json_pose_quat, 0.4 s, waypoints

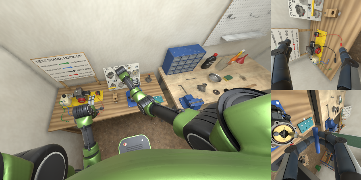R 594 -141 1104, -16 -80 -59, -12 -57 81, 7, tips 0 -11 144, 12 13 146, -12 13 147. L 447 248 1147, 76 5 -64, -64 -5 -76, 126, tips 0 75 145, 12 -74 147, -12 -74 147. Base. Head -12 58. Camera 100 -12 1834, 52 -11 -85, -21 -98 0
{"right": {"position": [0.594, -0.141, 1.104], "rotation": [0.453, 0.886, -0.088, -0.045], "gripper": 0.007, "thumb": [0.000, -0.011, 0.144], "index": [0.012, 0.013, 0.146], "middle": [-0.012, 0.013, 0.147]}, "left": {"position": [0.447, 0.248, 1.147], "rotation": [0.308, -0.663, 0.618, -0.288], "gripper": 0.126, "thumb": [0.000, 0.075, 0.145], "index": [0.012, -0.074, 0.147], "middle": [-0.012, -0.074, 0.147]}, "base": [0.000, 0.000, 0.000], "head": [-0.208, 1.014]}

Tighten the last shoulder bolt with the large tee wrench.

{"right": {"position": [0.591, -0.148, 1.104], "rotation": [0.414, 0.817, -0.356, -0.183], "gripper": 0.008, "thumb": [0.000, -0.013, 0.144], "index": [0.012, 0.014, 0.146], "middle": [-0.012, 0.015, 0.147]}}
